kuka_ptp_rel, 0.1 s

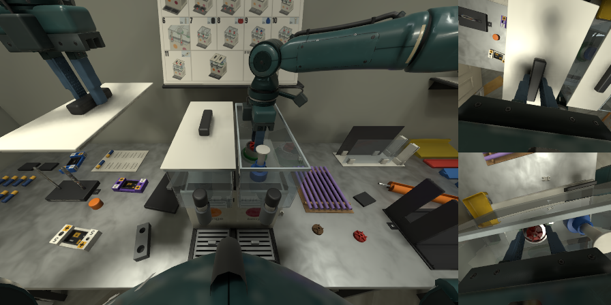R joints 121 22 -113 92 118 -80 151, 465 -80 263, 0 -1 -100, -100 0 0, 43. L joints 135 51 -101 97 -58 110 -130, 395 256 423, 0 -1 -100, 0 -100 1, 21. Torso joints 384. Base. Head 0 41. Camera 114 0 532, 75 0 -66, 0 -100 0

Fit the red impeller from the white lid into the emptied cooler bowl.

R: PTP_REL {A1 1.06, A2 -0.12, A3 1.03, A4 -1.31, A5 1.06, A6 -2.02, A7 -0.66}
L: GRIP(0.3)
